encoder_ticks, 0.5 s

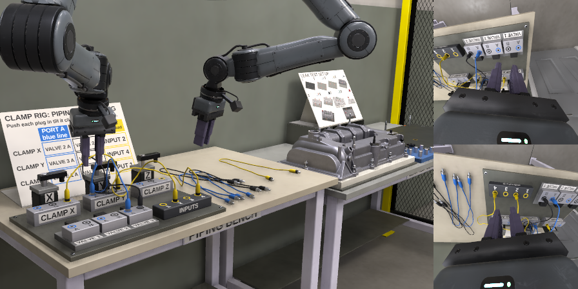R joints -41 32 -30 131 11 -69 15, 183 -174 225, 22 7 -97, -31 95 0, 20. L joints -38 35 -31 131 7 -70 21, 185 173 227, 21 -7 -97, 31 95 0, 21. Torso joints 773. Base. Camera -860 770 537, 70 -68 -22, -69 -72 2
1586,2416,1709,3542,2170,1266,2214,20,1611,2449,1694,3543,2123,1254,2292,21,773,0,0,2048

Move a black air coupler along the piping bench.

1586,2415,1712,3541,2168,1267,2214,20,1612,2447,1695,3542,2121,1254,2292,21,773,21,-15,2042
